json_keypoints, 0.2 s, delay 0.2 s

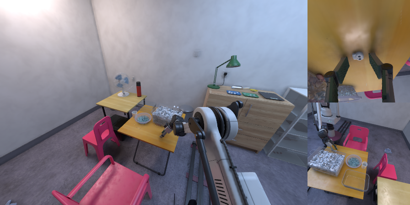R 746 458 17, 0 50 -87, -100 0 0, 44. Base. Camera 63 237 755, 80 36 -48, 41 -91 0
{"arm": {"points": [745.9, 397.8, 120.8, 778.1, 458.1, 17.1, 713.9, 457.8, 16.9]}, "base": [0.0, 0.0, 0.000]}

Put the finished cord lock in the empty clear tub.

{"arm": {"points": [742.1, 398.0, 119.1, 778.3, 456.0, 15.4, 714.3, 460.0, 15.2]}}
